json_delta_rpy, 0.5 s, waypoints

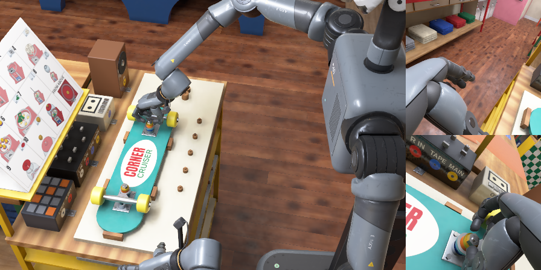R 654 -288 90, -1 -1 -100, 96 -28 -1, 12, tips 17 27 107, 26 66 109, 6 44 75, -13 40 67. L 590 289 165, 38 -61 -69, -76 -63 14, 96, tips 17 13 122, 29 -106 123, 6 -107 125, -18 -107 121. Camera 410 936 1313, 3 -69 -72, -100 -6 1

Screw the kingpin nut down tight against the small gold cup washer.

{"right": {"position": {"x": 1.6, "y": 0.9, "z": 0.2}, "rotation": {"roll": 1.0, "pitch": -0.4, "yaw": 24.2}, "thumb": {"thumb_x": 0.1, "thumb_y": -0.2, "thumb_z": 0.0}, "index": {"index_x": -0.1, "index_y": 0.1, "index_z": 0.0}, "middle": {"middle_x": 0.0, "middle_y": 0.1, "middle_z": -0.8}, "ring": {"ring_x": -0.2, "ring_y": 0.0, "ring_z": -0.5}}, "left": {"position": {"x": 0.1, "y": -0.2, "z": 0.0}, "rotation": {"roll": 0.0, "pitch": 0.0, "yaw": 0.1}}}
